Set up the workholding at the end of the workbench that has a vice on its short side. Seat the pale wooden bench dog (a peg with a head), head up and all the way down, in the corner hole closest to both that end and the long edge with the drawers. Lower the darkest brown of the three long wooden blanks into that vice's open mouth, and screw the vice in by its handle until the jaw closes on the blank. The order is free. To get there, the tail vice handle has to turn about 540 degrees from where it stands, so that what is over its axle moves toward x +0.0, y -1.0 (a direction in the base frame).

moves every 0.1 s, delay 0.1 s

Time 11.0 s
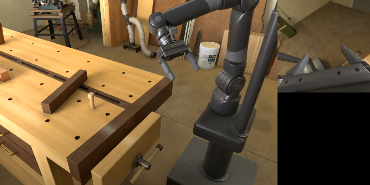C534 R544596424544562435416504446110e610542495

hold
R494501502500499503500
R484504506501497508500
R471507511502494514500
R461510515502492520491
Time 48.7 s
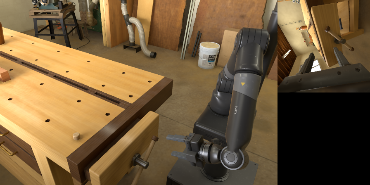C534 R529655391422534553528594481067e599568432

done
